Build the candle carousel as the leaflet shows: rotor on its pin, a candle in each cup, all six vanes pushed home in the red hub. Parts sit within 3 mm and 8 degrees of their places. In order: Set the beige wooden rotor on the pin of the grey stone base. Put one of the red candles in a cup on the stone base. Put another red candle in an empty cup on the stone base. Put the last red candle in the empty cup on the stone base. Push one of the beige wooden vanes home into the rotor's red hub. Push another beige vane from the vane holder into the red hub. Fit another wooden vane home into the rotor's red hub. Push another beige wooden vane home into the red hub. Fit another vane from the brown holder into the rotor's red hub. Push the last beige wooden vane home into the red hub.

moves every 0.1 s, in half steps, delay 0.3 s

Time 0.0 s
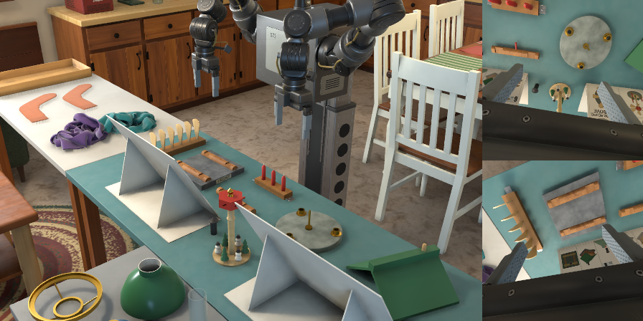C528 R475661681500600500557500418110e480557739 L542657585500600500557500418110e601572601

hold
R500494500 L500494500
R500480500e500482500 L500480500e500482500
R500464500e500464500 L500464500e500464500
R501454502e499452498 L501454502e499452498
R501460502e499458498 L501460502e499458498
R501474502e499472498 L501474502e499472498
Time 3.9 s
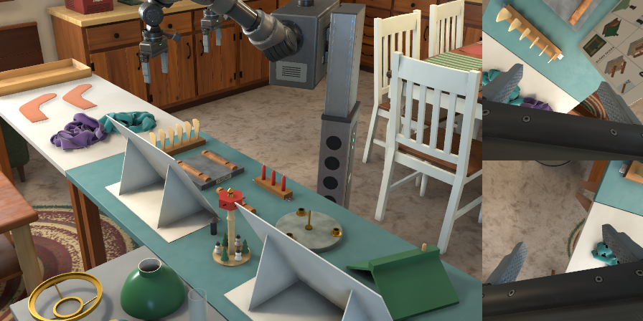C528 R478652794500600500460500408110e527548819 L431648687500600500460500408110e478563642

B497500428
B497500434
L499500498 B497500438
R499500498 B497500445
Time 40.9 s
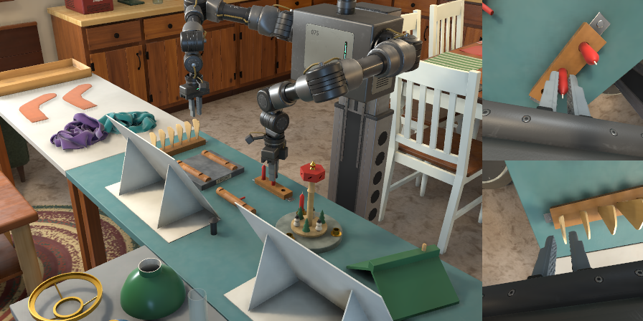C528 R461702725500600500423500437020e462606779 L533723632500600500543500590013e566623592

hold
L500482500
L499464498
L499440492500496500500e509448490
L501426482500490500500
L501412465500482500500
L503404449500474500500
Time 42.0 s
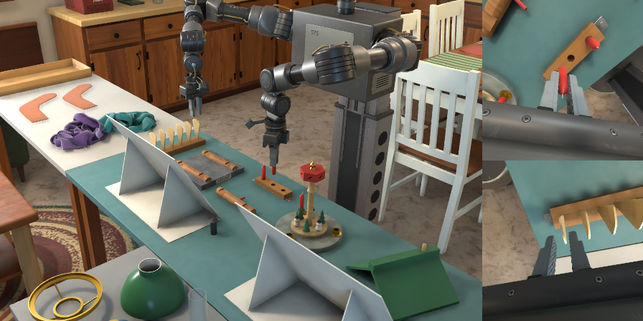C528 R461702725500600500423500437020e462606779 L533704626500600500533500594013e572608587

L501446392500466500500e554448478
L503458384500466500500
L503476380500466500500
L505492379500466500500
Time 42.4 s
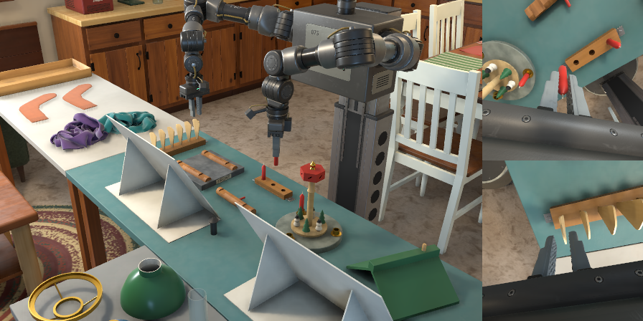C528 R461701725500600500423500437020e462605779 L533688610500600500513500599013e582595582

L507510380497464499500
L508524382497464499500
L511542390498464501500
L514558397498462501500
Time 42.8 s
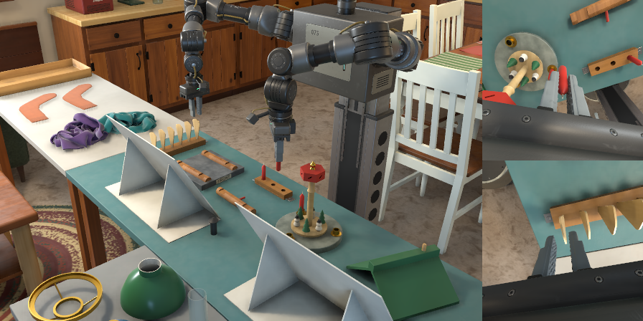C528 R461701725500600500423500437020e462606779 L534682587500600501490499599013e591592577

L519578414498462501500
L523594430498462501500
L522598452498468501500
L517594467498474501500
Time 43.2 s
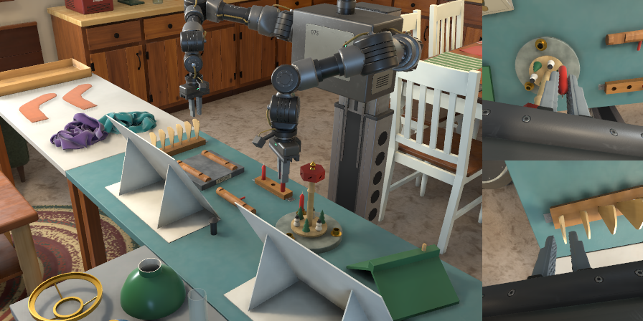C528 R461702725500600500423500437020e462606779 L536689566500600501466500594013e593599573

L508574484498484501500
L504552494
L498526501
L501510502
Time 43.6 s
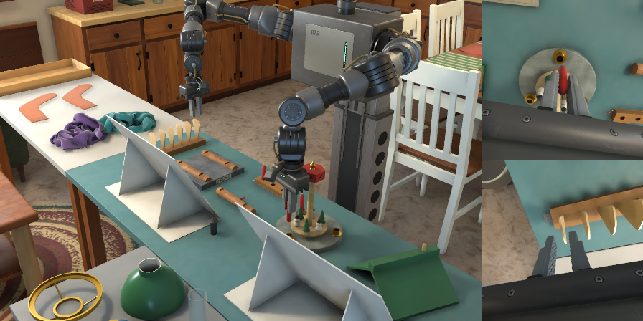C528 R461701725500600500423500437020e462606779 L540707555500600500446500584013e593612571

hold
hold
L500508500502500499500
L498516501
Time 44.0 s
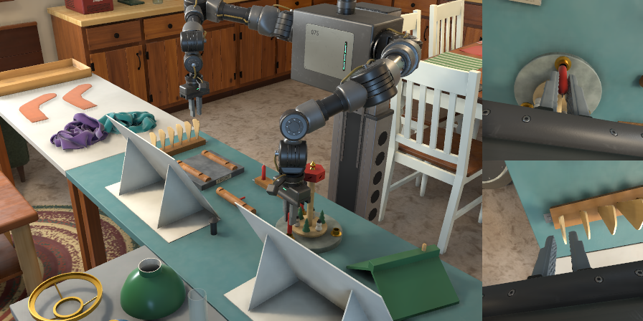C528 R461701725500600500423500437020e462606779 L540714554500600500443500582013e593617571

L499524503
L500524500
L500522500
L500516500
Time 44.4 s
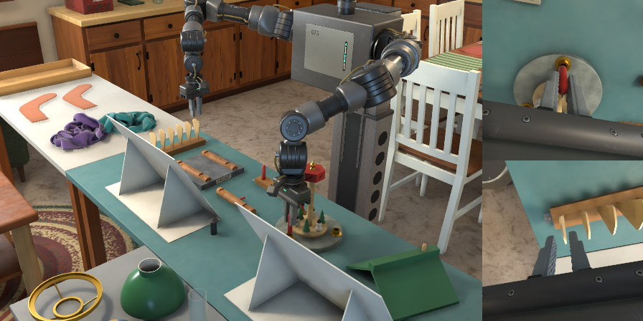C528 R461701725500600500423500437020e462606779 L540715554500600500443500582013e592618571

L500510500
hold
hold
L502502499500500500515
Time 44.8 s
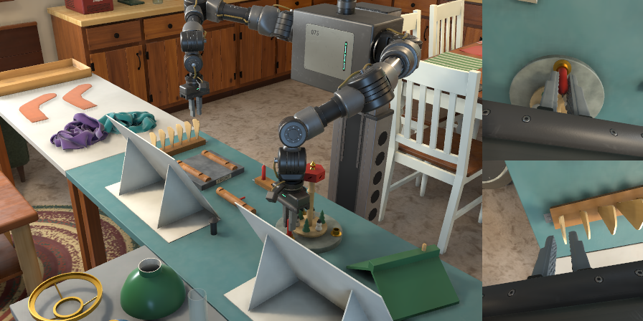C528 R461701725500600500423500437020e462606779 L540719554500600500443500582013e591621572

hold
hold
hold
L500490500
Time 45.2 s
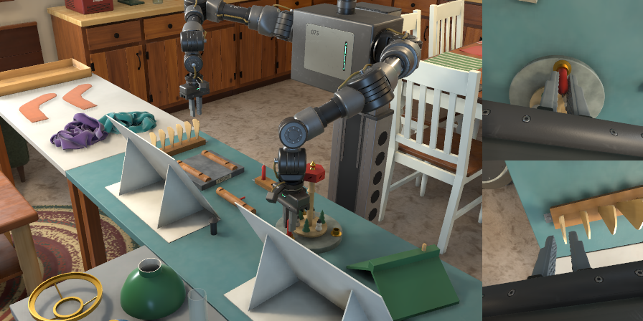C528 R461702725500600500423500437020e462606779 L540720554500600500443500582019e591621572

L500472500
L497446503500498500500
L493418509502494499500
L484402524504484498500
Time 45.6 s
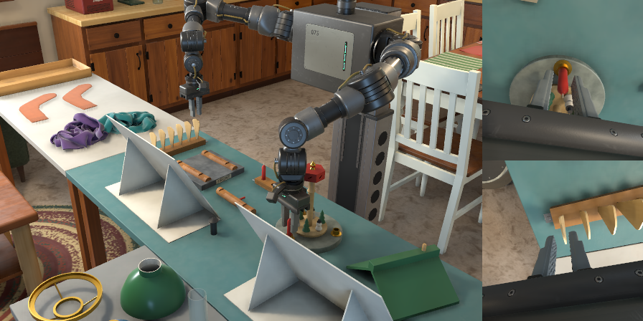C528 R461701725500600500423500437020e462606779 L540719554500600500443500582028e592621572

L473400545506472498500
L467412572507462497500e480442519
L467430593509458494500e477446522
L471450609509458494500e479454522
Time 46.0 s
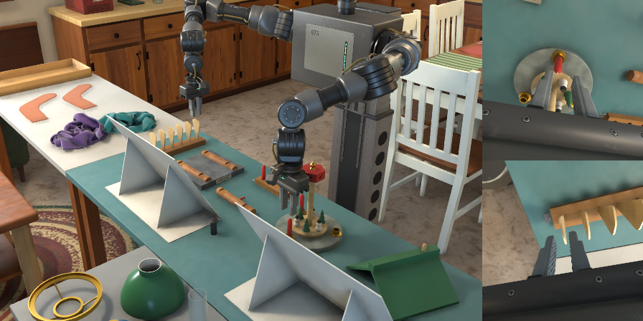C528 R461701725500600500423500437020e462606779 L538703557501600502438499578028e593613571

L477468619509460494500e482470518
L482484624509460496500e482488514
L484496625509460496500e480492515
L487508626509460496500e476504514
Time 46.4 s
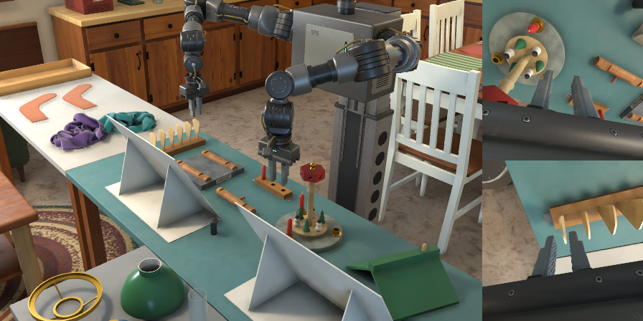C528 R461702725500600500423500437020e462606779 L532691575502600507419498558028e589603575

L489516627507460497500e472514516
L489524627507462497500
L490528625507462497500
L492536622509462496500
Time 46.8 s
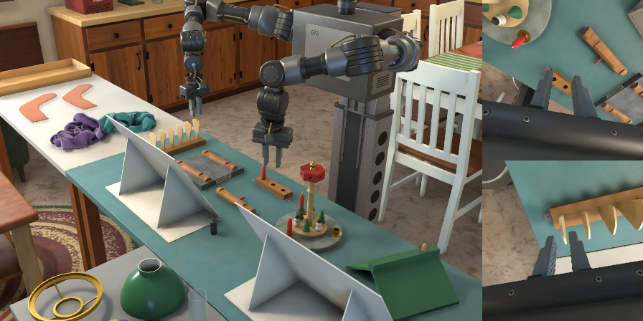C528 R461701725500600500423500437020e462606779 L529690599502599512406497535028e585601578

L490542619509464496500
L490552608507466497500
L489562591506472498500
L492562566504480498500
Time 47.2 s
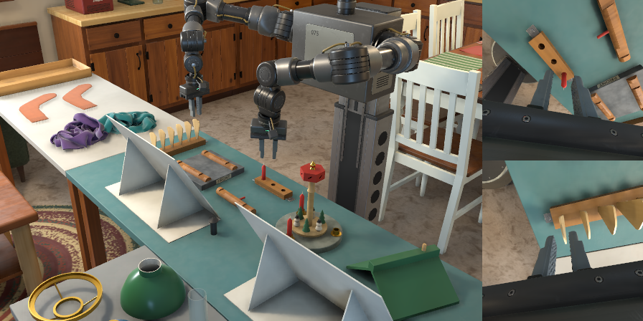C528 R461701725500600500423500437020e462606779 L527696623500599517401499510028e578607581

L495554536
L498536516503496501500
hold
hold
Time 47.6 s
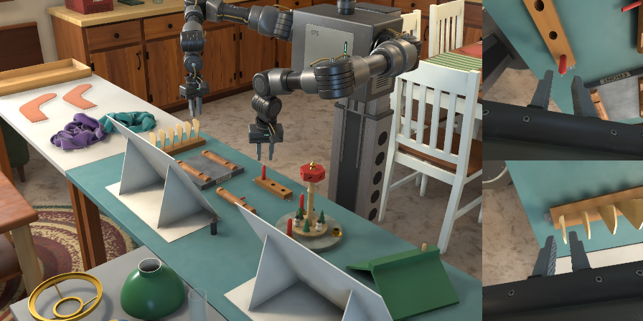C528 R461702725500600500423500437020e462606779 L525708639499598520400500493028e571619587

hold
hold
L499514503
L500528504
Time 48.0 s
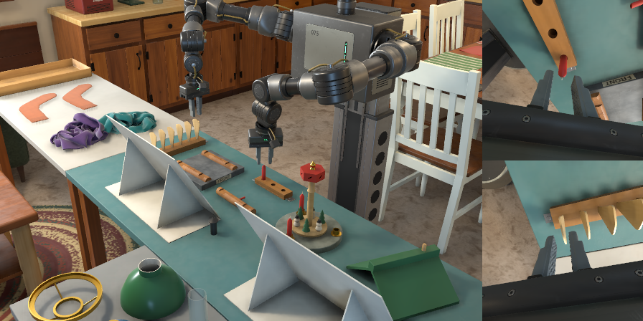C528 R461701725500600500423500437020e462606779 L525711640498598521400500492028e570623588

L501544508
L500548511e488528513
L500546511
L499534507
L502520504
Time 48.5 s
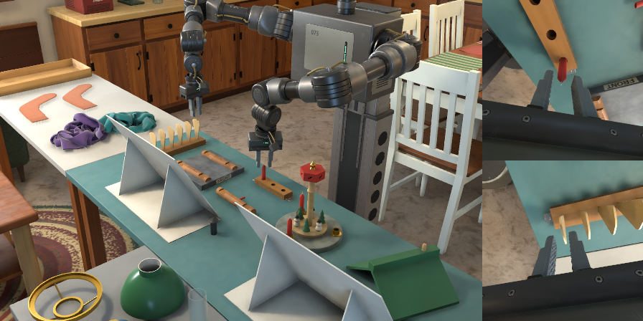C528 R461701725500600500423500437020e462606779 L525715641498598521400500492028e569626589

hold
hold
L500498500500500500472
hold
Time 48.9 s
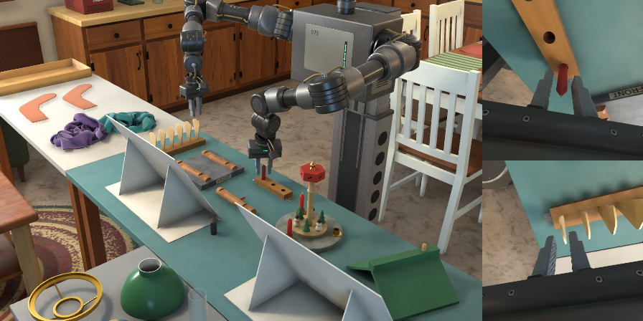C528 R461702725500600500423500437020e462606779 L525723642498598521400500492028e568630591

hold
hold
hold
hold
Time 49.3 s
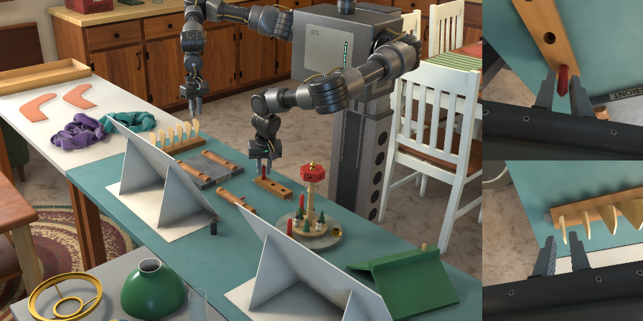C528 R461702725500600500423500437020e462606779 L525723643498598521400500492014e568631591

L500482500
L502462499500498500500
L503436497500494500500
L510420494500488500500
L519402484500480500500
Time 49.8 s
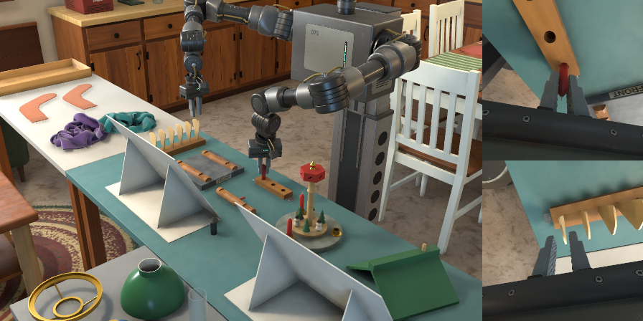C528 R461702725500600500423500437020e462606779 L525721643498598521400500492013e568630590

L532396472499474498500
L546400453499468498500e561430449
L558410440499466498500e578434442
L567430425502466499500e594450440
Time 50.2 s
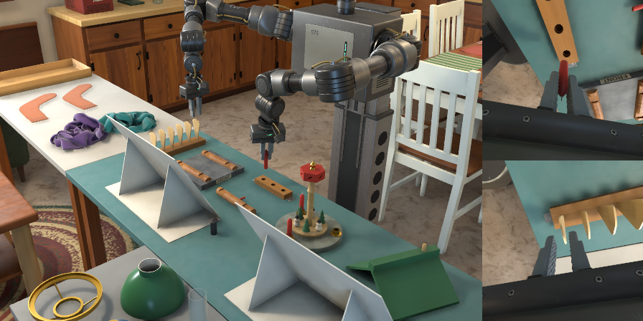C528 R461702725500600500423500437020e462606779 L527705640496598520402499482013e571621587

L574446416502466499500
L577462408502464499500
L577474404499464498500e620474449
L577486402499462498500e622470459
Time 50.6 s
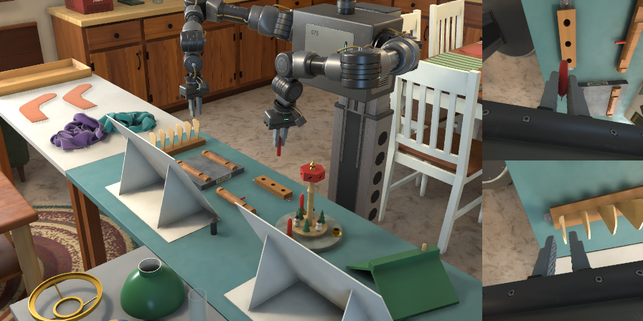C528 R461702725500600500423500437020e462606779 L538688628491598519408499461013e585609576

L576494400499462498500e626482464
L573504399500462500500e622504472
L570514396500460500500e618516478
L567524395500460500500
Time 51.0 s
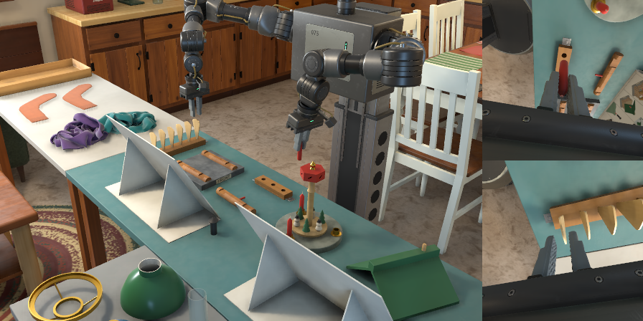C528 R461701725500600500423500437020e462606779 L553684610487598517421500439013e608604566

L563530394499458498500
L557540397499458498500
L546548397498456501500
L534562402498458501500
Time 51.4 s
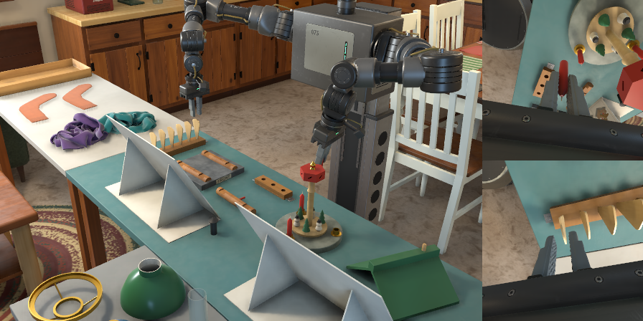C528 R461701725500600500423500437020e462605779 L567687590483598513439500421013e632606561

L522572407498458501500
R500500500 L508580425499462498500
L496582443498470501500
L490570470498482501500
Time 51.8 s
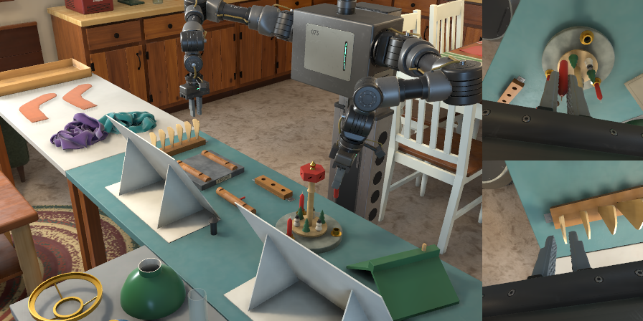C528 R461701725500600500423500437020e462605779 L575697570480598508464500407013e646613561

L491552489498492501500
L494526500
hold
hold
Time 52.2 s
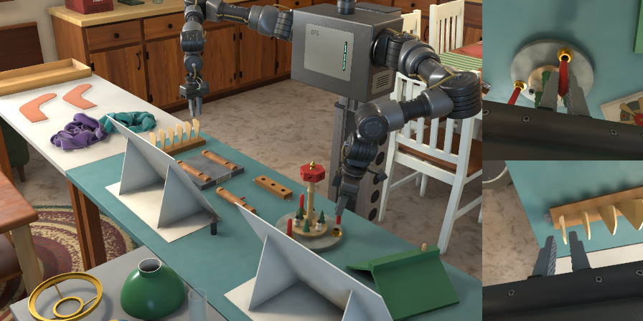C528 R461702725500600500423500437020e462605779 L575711560480598504481500402013e646621560

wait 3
L500508500
L499516498
L500524500
L500524500
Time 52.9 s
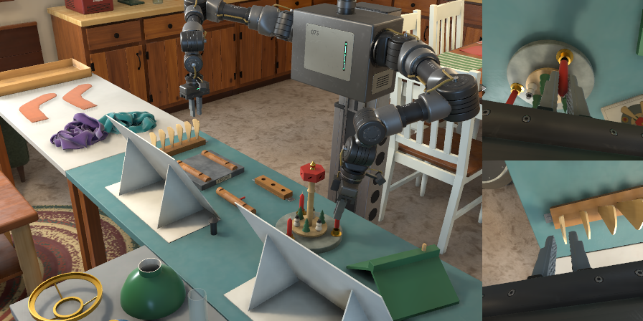C528 R461701725500600500423500437020e462605779 L575714560480598504482500402013e645623560

L500522500
L500516500
L500510500
hold
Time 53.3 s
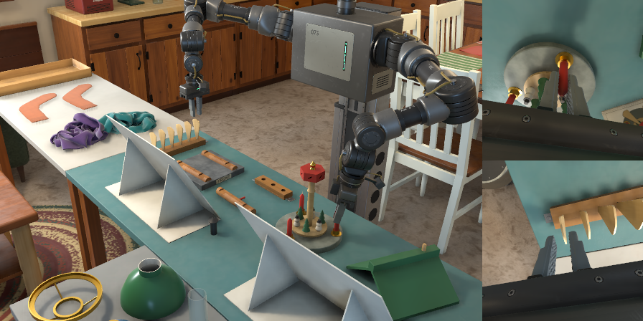C528 R461702725500600500423500437020e462605779 L574717560480598504482500402013e644625560

hold
hold
L500502500501500502515
hold
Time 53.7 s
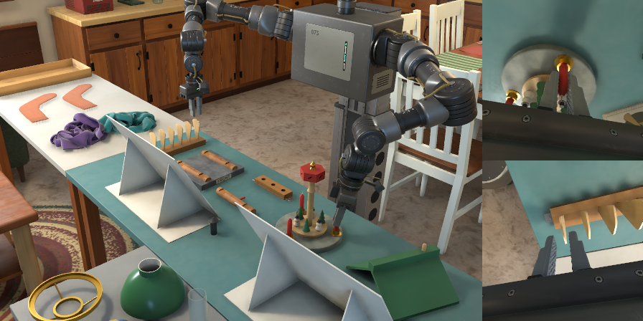C528 R461701725500600500423500437020e462605779 L574719560480598503482500402013e644626560

hold
hold
hold
hold
R500494500 L503490501
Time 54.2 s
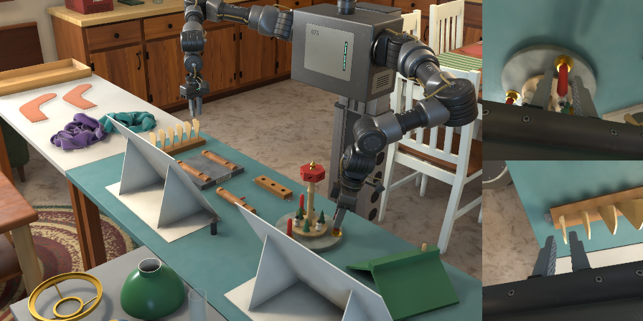C528 R461701725500600500423500437020e462606779 L574720560479598504482500402028e645626560

R500486500 L506474500
L510446498499496498506
R500504500 L516420498501492497500
R501514502 L516404498502482495500e520446501
R501512502 L513404499503472492500
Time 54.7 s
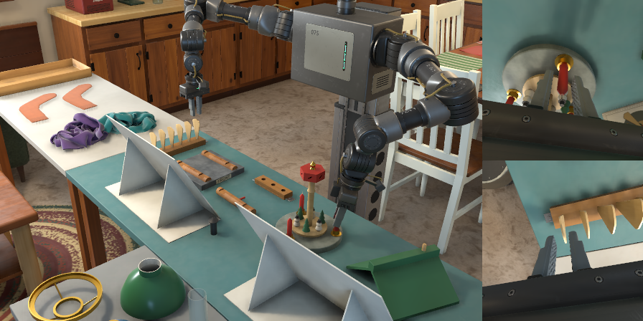C528 R461700725500600500423500437020e462605779 L575718560479598504482500402028e645625560

R500504500 L506406500503462490500
L501406502502458488500e482434503
L494404502502456488500e471414508
L487402505504458488500e462396513
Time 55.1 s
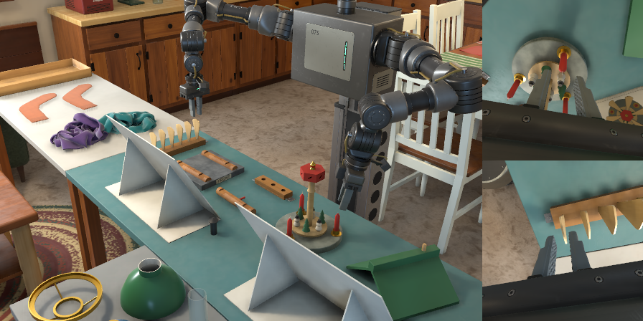C528 R461702725500600500423500437020e462606779 L578701560481598502492501400034e649617561

L478402509504458490500e454398519
L468402511504458488500e443396525
L454410514502458488500e428406529
L438420519502458488500e414410537
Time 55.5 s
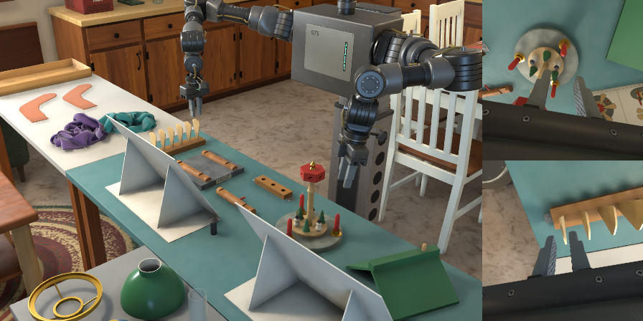C528 R461702725500600500423500437020e462606779 L577683560487599500520502402034e645602562

L427450523503460490500e404436535
L422486525503462490500
L436520522503470492500
L460536512502482495500
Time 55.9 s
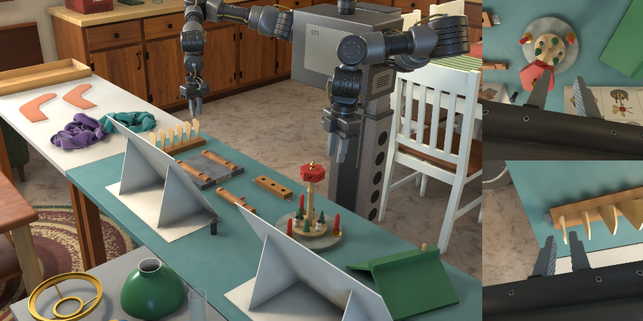C528 R461702725500600500423500437020e462606779 L569666563495600499547502412034e632584567

L484530502500492500500
L498516501
hold
hold
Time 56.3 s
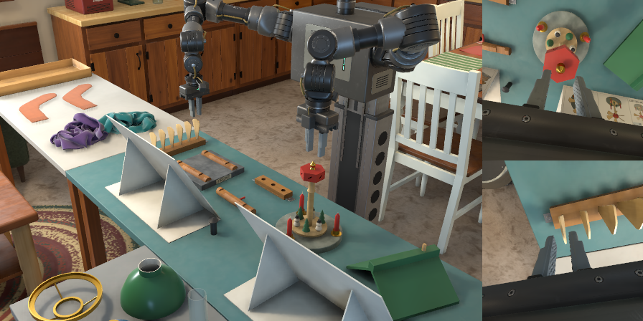C528 R461702725500600500423500437020e462606779 L556666567501600500564500423034e616581571

hold
hold
hold
hold
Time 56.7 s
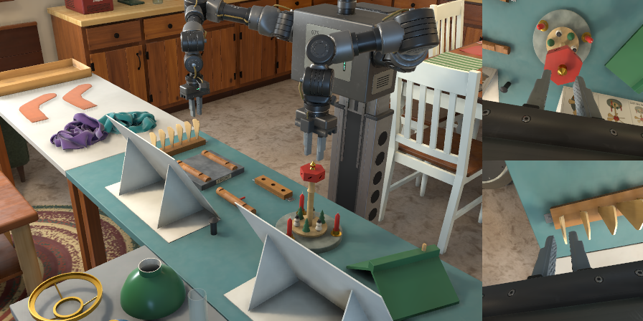C528 R461702725500600500423500436020e462606779 L556668567500600500565500424034e615583571

R501500497
L500500500
hold
hold
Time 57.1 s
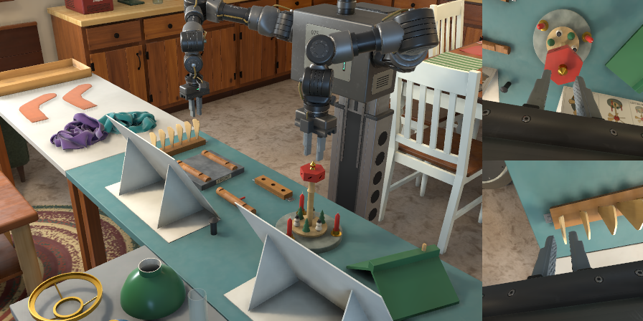C528 R461702725500600500423500437020e462606779 L556669567500600500565500424034e615583571

hold
L500510500
L501520502
L501534502
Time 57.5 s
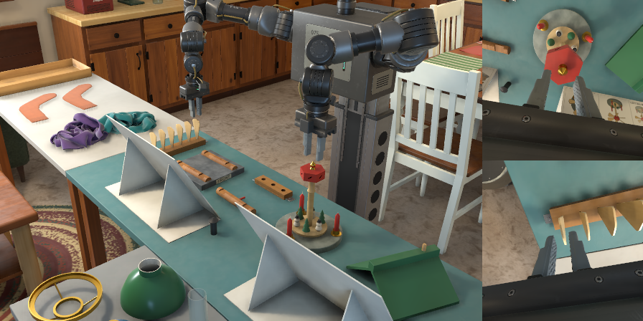C528 R461702724500600500423500437020e462606779 L556669567500600500565500424034e615583571

L500538500
L502536499
L502524499
L501514502
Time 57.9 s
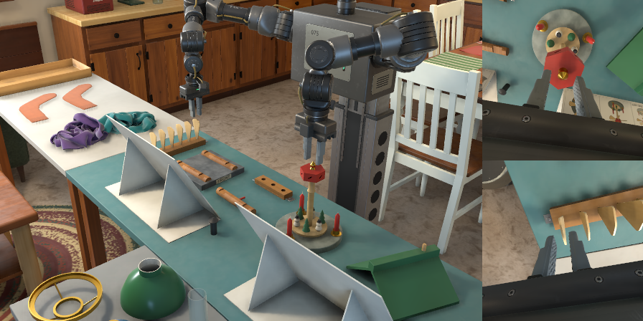C528 R461702724500600500423500437020e462606779 L556673567500600500565500424034e615585570

hold
hold
L500498500500500500466
hold
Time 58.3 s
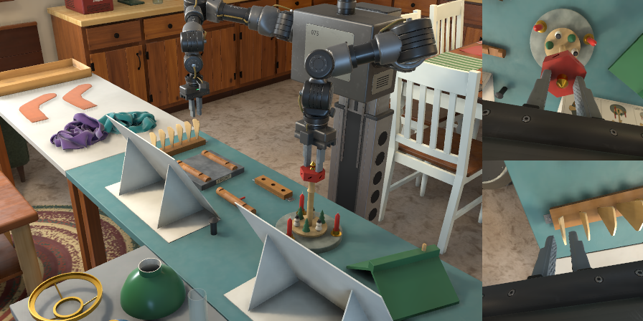C528 R461702724500600500423500437020e462606779 L556678567500600500565500424034e614588569

hold
hold
hold
hold
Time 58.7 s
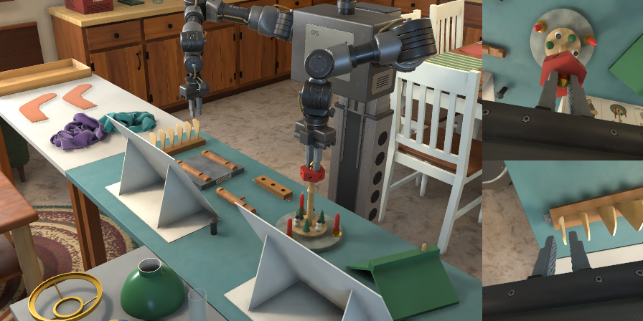C528 R461702724500600500423500437020e462606779 L556677567500600500565500424016e614588569

R501510502
R501522502
R499536503e496534500
R498544501 L500500500
R498540501
R500530500
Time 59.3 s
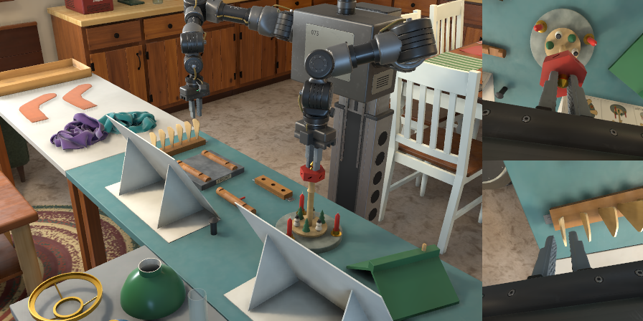C528 R461704725500600500423500437020e461607779 L556677567500600500565500424015e614588569

R502516499498500501500
hold
hold
R500500500500500500480
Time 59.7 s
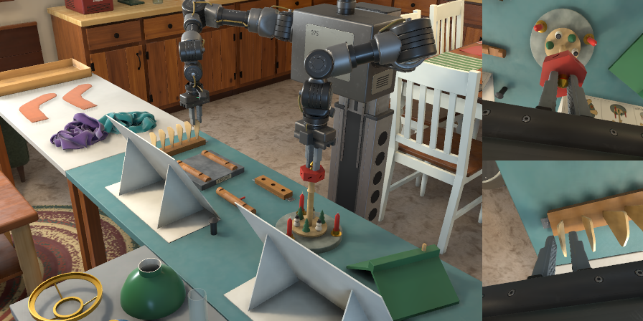C528 R461711725500600500423500437020e460613778 L556677567500600500565500424015e614588569

hold
hold
hold
hold
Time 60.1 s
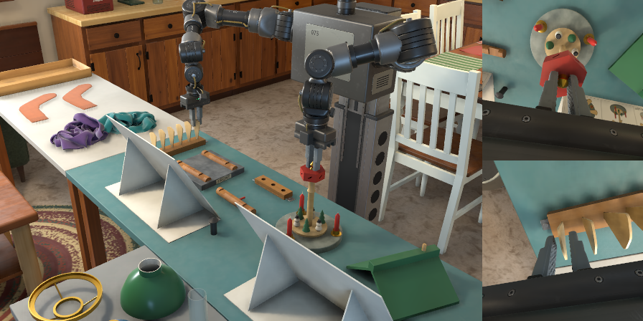C528 R461712725500600499423500437020e461613778 L556677567500600500565500424015e614588569

hold
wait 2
R500482500
R500462500
R502438488498504496500
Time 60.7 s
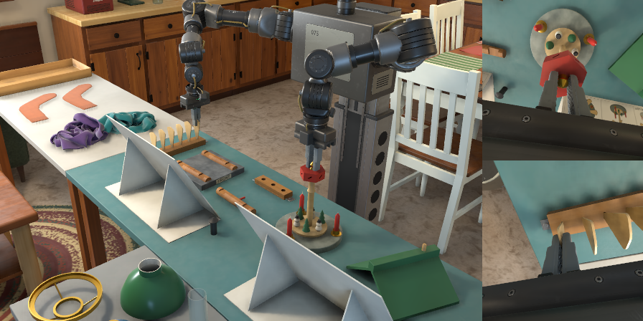C528 R461712725500600500423500437002e461613778 L556677567500600500565500424015e614588569

R505424474495506489500
R507408454492510481500
R513402441490512476500e503454481
R523406424489516474500e500454468
